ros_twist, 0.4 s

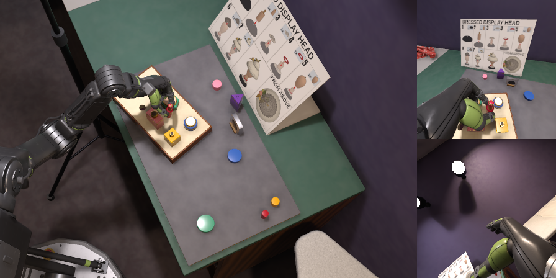R 403 -117 411, 19 98 -3, 95 -18 28, 96, tips 15 -12 123, 21 106 124, 4 106 125, -13 107 122, -28 104 102. L 375 528 167, 41 -32 -85, -40 -90 15, 7, tips 15 -28 124, 16 -55 126, 7 -45 63, -10 -42 56, -22 -41 51. Base. Camera 511 -65 1486, -1 36 -93, 99 12 3

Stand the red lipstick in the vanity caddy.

right_twist: {linear: {x: -0.003, y: 0.002, z: 0.001}, angular: {x: 0.00, y: 0.00, z: 0.00}}
right_gripper: {position: 0.096}
right_thumb: {thumb_x: 0.000, thumb_y: 0.000, thumb_z: 0.000}
right_index: {index_x: 0.000, index_y: 0.000, index_z: 0.000}
right_middle: {middle_x: 0.000, middle_y: 0.000, middle_z: 0.000}
right_ring: {ring_x: 0.000, ring_y: 0.000, ring_z: 0.000}
right_little: {little_x: 0.000, little_y: 0.000, little_z: 0.000}
left_twist: {linear: {x: -0.171, y: 0.102, z: -0.058}, angular: {x: -0.09, y: 0.12, z: 0.00}}
left_gripper: {position: 0.000}
left_thumb: {thumb_x: 0.000, thumb_y: 0.000, thumb_z: 0.000}
left_index: {index_x: 0.000, index_y: 0.000, index_z: 0.000}
left_middle: {middle_x: 0.000, middle_y: 0.000, middle_z: 0.000}
left_ring: {ring_x: 0.000, ring_y: 0.000, ring_z: 0.000}
left_little: {little_x: 0.000, little_y: 0.000, little_z: 0.000}
cmd_vel: {linear: {x: 0.000, y: 0.000}, angular: {z: 0.000}}
